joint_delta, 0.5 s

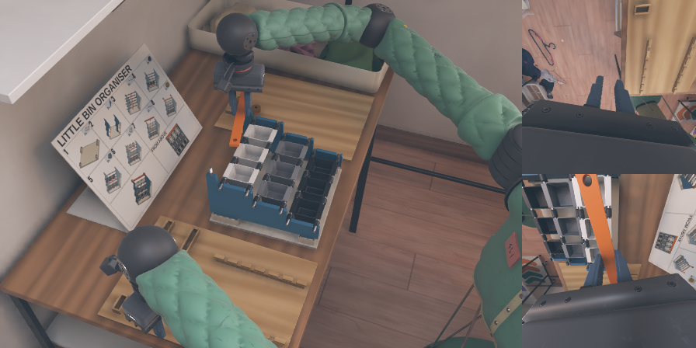R joints 100 63 -77 105 100 -110 142, 714 -412 251, -1 0 -100, 99 -13 -1, 21. L joints 120 32 -112 89 -66 85 13, 841 133 226, 0 1 -100, -62 -79 -1, 22. Torso joints 490. Camera 679 604 1105, -1 -69 -73, -100 2 0

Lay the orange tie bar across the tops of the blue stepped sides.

R513462450492497544638479 L500499500501500500501500
